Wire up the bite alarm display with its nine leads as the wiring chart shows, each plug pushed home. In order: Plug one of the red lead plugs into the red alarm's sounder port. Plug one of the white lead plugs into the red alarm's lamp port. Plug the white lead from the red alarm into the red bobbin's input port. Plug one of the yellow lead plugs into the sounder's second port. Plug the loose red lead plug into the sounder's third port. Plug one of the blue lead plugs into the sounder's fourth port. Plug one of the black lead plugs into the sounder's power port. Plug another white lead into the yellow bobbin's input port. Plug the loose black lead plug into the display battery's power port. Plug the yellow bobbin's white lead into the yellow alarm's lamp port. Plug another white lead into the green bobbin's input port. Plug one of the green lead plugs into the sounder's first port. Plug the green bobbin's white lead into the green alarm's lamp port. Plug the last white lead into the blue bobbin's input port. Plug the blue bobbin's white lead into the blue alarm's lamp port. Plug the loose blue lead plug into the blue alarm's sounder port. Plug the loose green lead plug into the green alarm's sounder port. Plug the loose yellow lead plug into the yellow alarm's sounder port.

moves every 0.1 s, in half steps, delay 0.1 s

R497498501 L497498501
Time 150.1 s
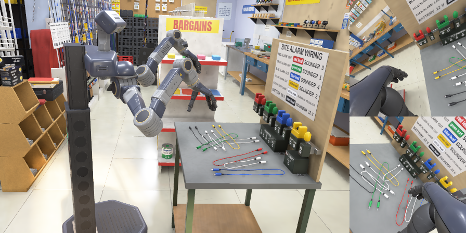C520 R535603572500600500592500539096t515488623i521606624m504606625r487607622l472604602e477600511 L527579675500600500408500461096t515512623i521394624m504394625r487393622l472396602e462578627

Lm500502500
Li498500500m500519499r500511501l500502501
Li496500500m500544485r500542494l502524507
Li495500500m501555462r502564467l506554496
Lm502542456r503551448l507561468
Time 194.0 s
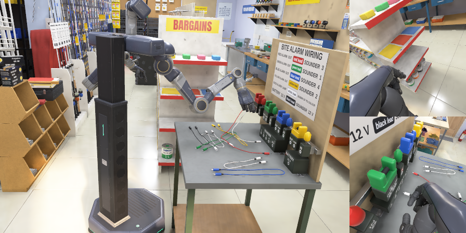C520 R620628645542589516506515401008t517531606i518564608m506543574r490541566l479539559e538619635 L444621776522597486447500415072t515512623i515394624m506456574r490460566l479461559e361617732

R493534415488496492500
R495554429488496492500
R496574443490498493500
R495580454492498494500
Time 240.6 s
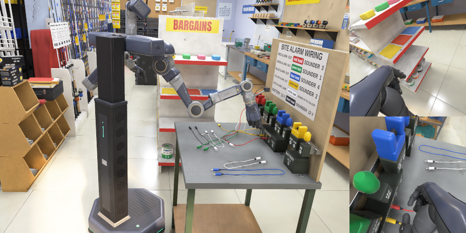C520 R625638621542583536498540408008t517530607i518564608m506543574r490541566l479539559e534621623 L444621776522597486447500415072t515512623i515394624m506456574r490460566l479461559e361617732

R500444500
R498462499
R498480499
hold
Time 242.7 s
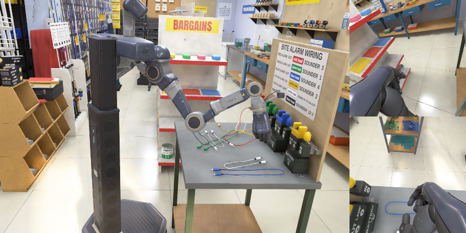C520 R612627541549584524476540411008t517530607i518564608m506543574r490541566l479539559e529616561 L472621734518596481429500430072t515512623i515394624m506456574r490460566l479461559e382617709

hold
hold
hold
hold
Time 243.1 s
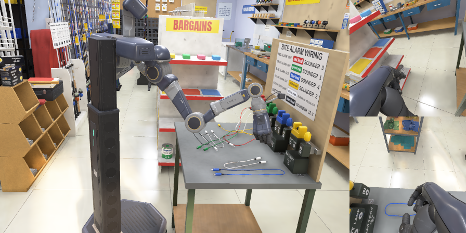C520 R612627539549584525476540411008t517530607i518564608m506543574r490541566l479539559e529616561 L472621732518597482429500430072t515512623i515394624m506456574r490460566l479461559e382617709

R496500498500496500500
R493502497500490500500
R490504498498484499500
R487504499496478498500
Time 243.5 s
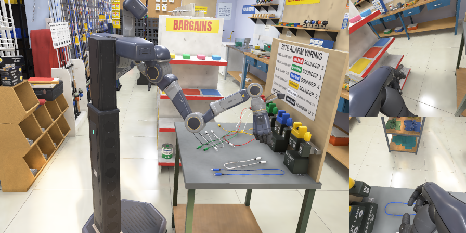C520 R612627540548584526480540411008t517530607i518564608m506543574r490541566l479539559e528617561 L472621733518597481429500430072t515512623i515394624m506456574r490460566l479461559e382617709

R486506498496470500500
R484508497496466500500
R484510497496464498500
R484508497496464498500
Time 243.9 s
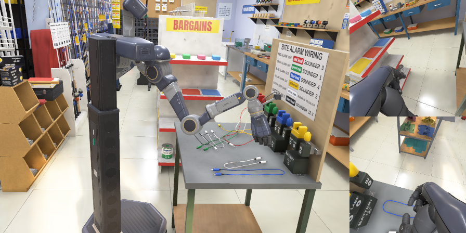C520 R609629539542585533499537407008t517530607i518564608m506543574r490541566l479539559e524620559 L472621733518597481429500430072t515512623i515394624m506456574r490460566l479461559e382617709

R483508499496466498500
R483510499496466498500
R484508497497464496500
R484508497497464496500e477508487
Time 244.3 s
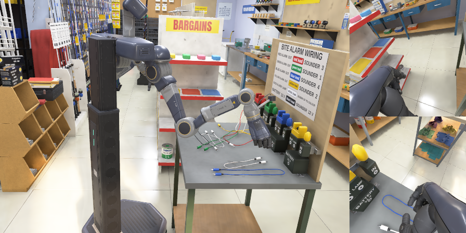C520 R606631539534585540522535409008t517530607i518564608m506543574r490541566l479539559e519623558 L472621733518597481429500430072t515512623i515394624m506456574r490460566l479461559e382617709

R484508497497466496500e477506487
R483510499497466496500
R486508498497464496500
R486508498497464496500
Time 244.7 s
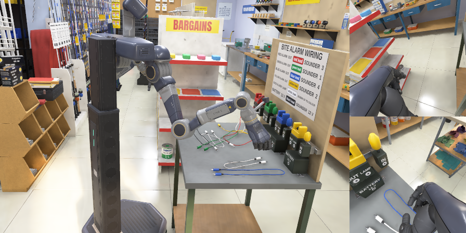C520 R602634539522586546549531419008t517530607i518564608m506543574r490541566l479539559e514624556 L472621733518597481429500430072t515512623i515394624m506456574r490460566l479461559e382617709

R486508498497466496500
R483510499497466496500
R483510499498464495500
R485508500498464495500
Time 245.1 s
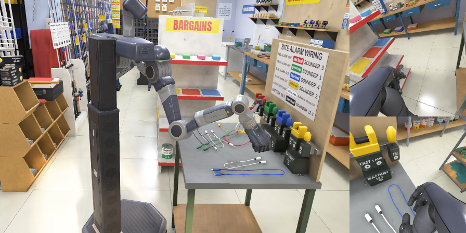C520 R599636539511586549570528435008t517530607i518564608m506543574r490541566l479539559e511625555 L472621733518597481429500430072t515512623i515394624m506456574r490460566l479461559e382617709

R485508500500466496500
R485508500500466496500
R484508497498464495500
R484508497498464495500
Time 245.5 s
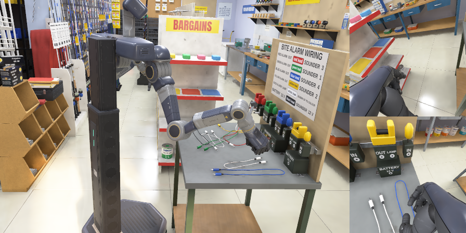C520 R595638539501587550586525456008t517530607i518564608m506543574r490541566l479539559e510625553 L472621733518597481429500430072t515512623i515394624m506456574r490460566l479461559e382617709

R485508500500464496500e497490483
R485508500500464496500
R483510499500466496500
R485508500502466496500
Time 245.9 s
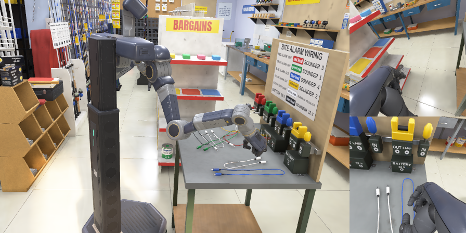C520 R592640539490587548596521482008t517530607i518564608m506543574r490541566l479539559e509623550 L472621733518597481429500430072t515512623i515394624m506456574r490460566l479461559e382617709

R485508500502464496500
R484508501500464496500
R484508501502466496500
R485510500502466496500
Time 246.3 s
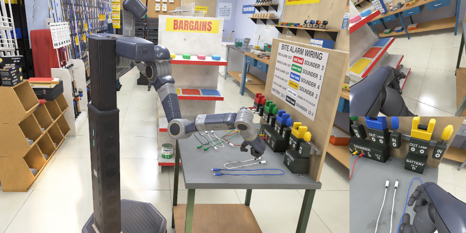C520 R588643539480587544598518509008t517530607i518564608m506543574r490541566l479539559e511620547 L472621733518597481429500430072t515512623i515394624m506456574r490460566l479461559e382617709

R485508500503464495500
R482508500503464495500
R482508500502464496500
R484510501504464497500
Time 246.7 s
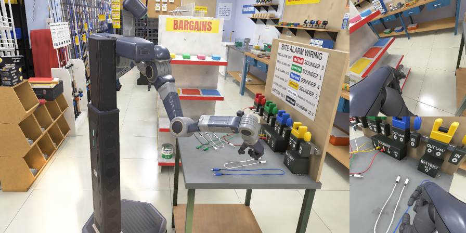C520 R585645538472587540594515532008t517530607i518564608m506543574r490541566l479539559e513617545 L472621733518597481429500430072t515512623i515394624m506456574r490460566l479461559e382617709

R484508501504466497500
R484508501504466497500
R484508501504464497500
R484508501504464497500
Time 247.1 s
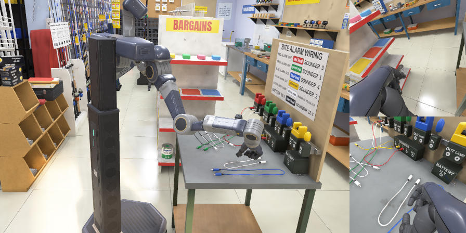C520 R581647538463587532580512559008t517530607i518564608m506543574r490541566l479539559e517613542 L472621733518597481429500430072t515512623i515394624m506456574r490460566l479461559e382617709

R482508500504466497500
R482508500504466497500
R484508501504464497500
R484508501503464499500
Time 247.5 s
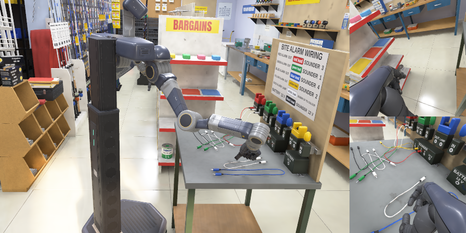C520 R578650538457587524561508579008t517530607i518564608m506543574r490541566l479539559e521608541 L472621733518597481429500430072t515512623i515394624m506456574r490460566l479461559e382617709

R479508501503464499500
R479508501504464500500
R475508502504464500500e510482493
R471508502504464500500e495480482
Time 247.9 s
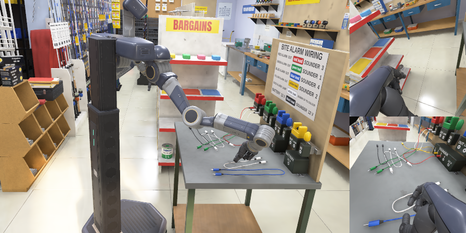C520 R574652538453587514536505593008t517530607i518564608m506543574r490541566l479539559e526604542 L472621733518597482429500430072t515512623i515394624m506456574r490460566l479461559e382617709

R467506500504466500500e489476473
R464506501504466500500e487474472
R465506499504468500500e489476477
R470506499504474500500e492480483
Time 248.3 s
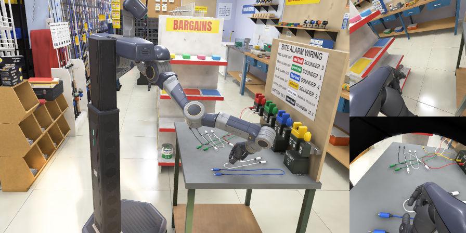C520 R567654538450587503510502600008t517530607i518564608m506543574r490541566l479539559e524599536 L472621732518597481429500430072t515512623i515394624m506456574r490460566l479461559e382617709

R478504501502482501500e494488489
R484502501502488501500e497492492
hold
hold
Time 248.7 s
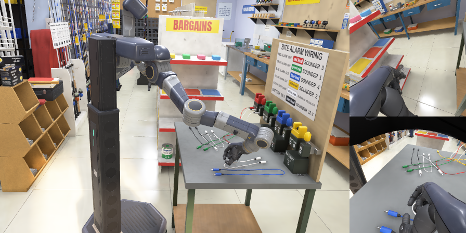C520 R563655538450587497494500600008t517530607i518564608m506543574r490541566l479539559e523596533 L472621733518597481429500430072t515512623i515394624m506456574r490460566l479461559e382617709

hold
R489510499
R479520501500498500500
R469532501500494500500
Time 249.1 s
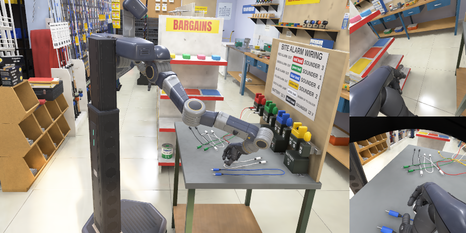C520 R562656538450587497494500600008t517530607i518564608m506543574r490541566l479539559e522596533 L472621733518597481429500430072t515512623i515394624m506456574r490460566l479461559e382617709

R465538499
R476536500500498500500
R487528500
R493518501500498500500
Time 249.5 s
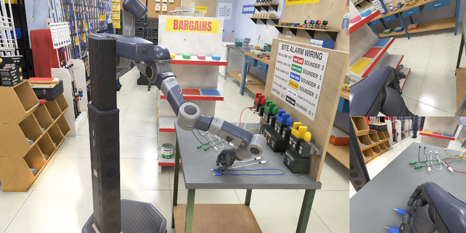C520 R556664538450587496491500600008t517530607i518564608m506543574r490541566l479539559e518601533 L472621732518597482429500430072t515512623i515394624m506456574r490460566l479461559e382617709

R496514500
hold
Rt498504500i500496500
Rt498505500
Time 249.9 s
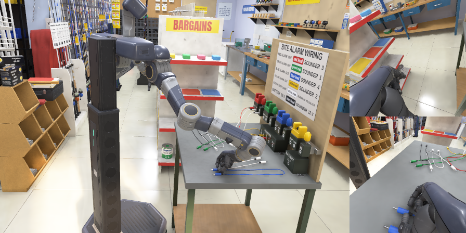C520 R556666538450587494490501599008t519531606i518564608m506543574r490541566l479539559e518601534 L472621733518597481429500430072t515512623i515394624m506456574r490460566l479461559e382617709

Ri500495500
Ri501495500
Ri501495500
Rt500499499i500498499
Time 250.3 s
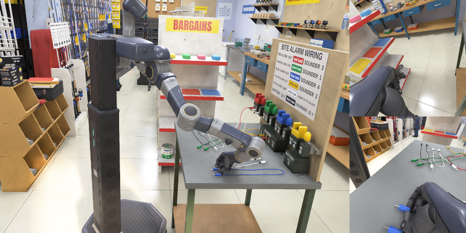C520 R555667538450587495490500599001t517535606i518559608m506543574r490541566l479539559e518602534 L472621733518597481429500430072t515512623i515394624m506456574r490460566l479461559e382617709

Rt501503498i501496498m500500497r500500497l500501498
Rl501500497
Rm500500497r500500497l501500497
Rm500500497r500500497l501500498
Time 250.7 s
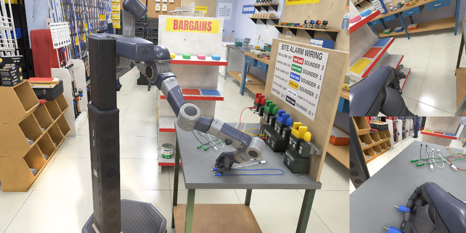C520 R555667538450587495490500599000t518535606i519557607m507544572r490541564l479539558e518602534 L472621733518597481429500430072t515512623i515394624m506456574r490460566l479461559e382617709

Ri500496499m500500497r500500497l500500498
R498494499m500500497r500500497l500500498
R498486499m500500497r500500497l500500498
R498478499
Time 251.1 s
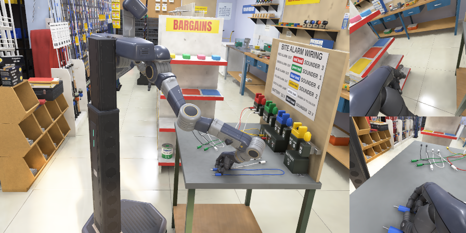C520 R555667538450586495490500599000t518535606i519557608m507544569r490541561l479539555e518602534 L472621733518597481429500430072t515512623i515394624m506456574r490460566l479461559e382617709

R498472499t500504499m500500497r500501498l500501499
R498468499
R497468501
R497478501i501496498m500501499r499501499l500501499
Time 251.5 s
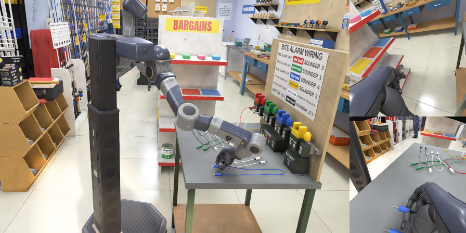C520 R555661538450587495490500599000t517535606i519556608m507544565r490541558l479540553e516600532 L472621733518597482429500430072t515512623i515394624m506456574r490460566l479461559e382617709

hold
hold
hold
hold
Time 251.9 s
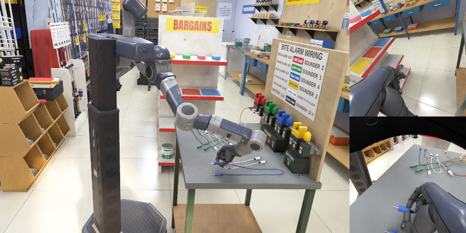C520 R555658538450586495490500600001t517535606i519556608m507545564r490542558l478541552e516600531 L472621733518597481429500430072t515512623i515394624m506456574r490460566l479461559e382617709

hold
R496500500
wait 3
R505494504498504499500t501509495i501492495m500500501
R512488512498510499500t502515491i502486491r500500501
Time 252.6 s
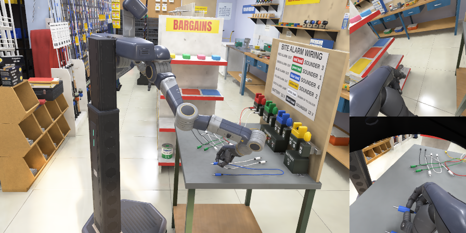C520 R555659538450586495490500600001t517535606i519556608m507545564r490542558l478541552e515600531 L472621733518597481429500430072t515512623i515394624m506456574r490460566l479461559e382617709

R520480523498516499500t503520488i504482488r500500499e502494496
R528476531498524499500i504482487m500500499r500501499
R530474534498530499500t502516491i502485490m500500498r500501498l500501499
R531476537497534501500t501511494i502488493m500500497r500501498l500501498
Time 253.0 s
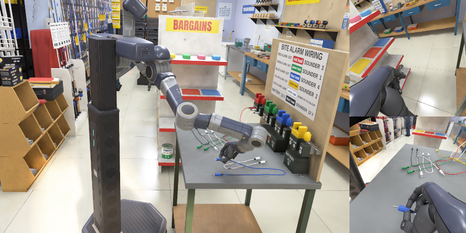C520 R560655543450587500502502600000t518536606i519557608m507545565r490542557l478541552e516599531 L472621733518597481429500430072t515512623i515394624m506456574r490460566l479461559e382617709

R529478533497536501500t501509495i502490494m500501498
R526482530497536501500
R523486526497536501500
R520486527497536501500e478510496
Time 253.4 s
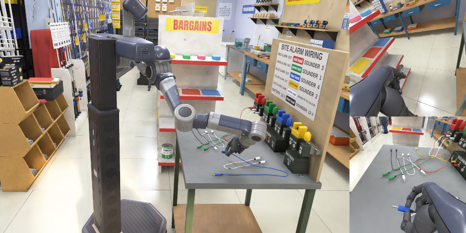C520 R567651551451586511529504596000t517536606i520556608m507545562r490543556l478542550e513602531 L472621733518597481429500430072t515512623i515394624m506456574r490460566l479461559e382617709

R520486527497536501500
R521486525496536500500
R523488526497536501500
R522486528497536501500
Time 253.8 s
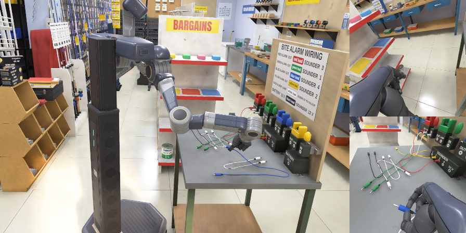C520 R572648557454586522554507584000t517536606i519556608m507546562r490543556l478542550e509604531 L472621733518597482429500430072t515512623i515394624m506456574r490460566l479461559e382617709

R520486527497536501500
R520486527497536501500e480512500
R521486525499536502500
R520488527499536502500
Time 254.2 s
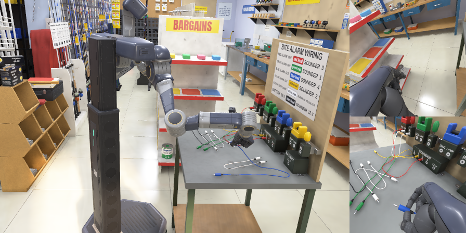C520 R578645564461586532575509566000t517536606i519556608m507546562r490543556l478542550e504608531 L472621733518597481429500430072t515512623i515394624m506456574r490460566l479461559e382617709

R520488527498536504500
R520486527498534504500
R520486527499534502500
R520486527499536502500e490506502
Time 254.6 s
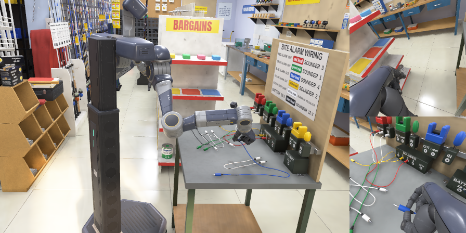C520 R583643569468586540588512546000t517536606i519556608m507546562r490543556l478542550e502611533 L472621733518597481429500430072t515512623i515394624m506456574r490460566l479461559e382617709

R520486527498536504500
R520486527498536504500
R520488527498536504500
R520488527500536504500
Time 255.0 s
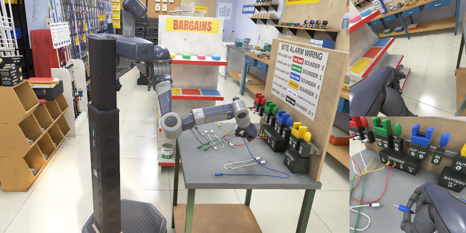C520 R589640576479586547597515517000t517536606i519556608m507546562r490543556l478542550e501612533 L472621733518597482429500430072t515512623i515394624m506456574r490460566l479461559e382617709

R520486527501536503500
R520486529501536503500
R520486529501536503500e518498504
R520486529500536504500
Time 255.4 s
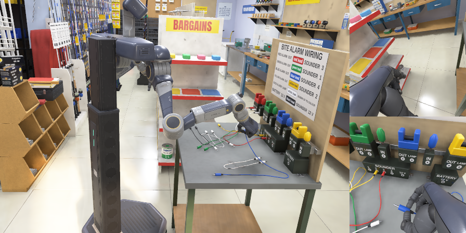C520 R595637583490585552598518490000t517536606i519556608m507546562r490543556l478542550e503613535 L472621733518597481429500430072t515512623i515394624m506456574r490460566l479461559e382617709

R520486527500536504500
R520486527501536503500
R520486527502536501500
R520486529502536501500
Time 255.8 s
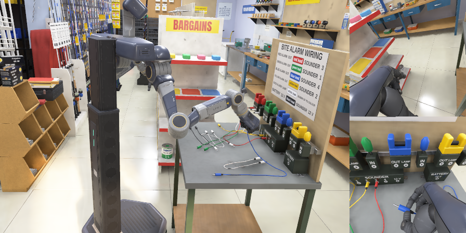C520 R600634589502585553591520464000t517536606i519556608m507546562r490543556l478542550e509613537 L472621733518597481429500430072t515512623i515394624m506456574r490460566l479461559e382617709

R520486529501536503500
R521486530503536504500e545488521
R521488530503536504500e546486524
R520490529501536503500e548488529
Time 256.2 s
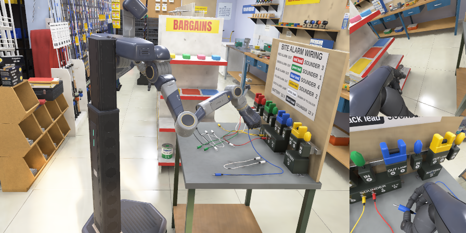C520 R605632595514584552579522443000t517536606i519556608m507546562r490543556l478542550e518612542 L472621733518597481429500430072t515512623i515394624m506456574r490460566l479461559e382617709

R520498527502536501500e544492534
R523508526504536502500
R524526524504536502500
R523544522504536502500
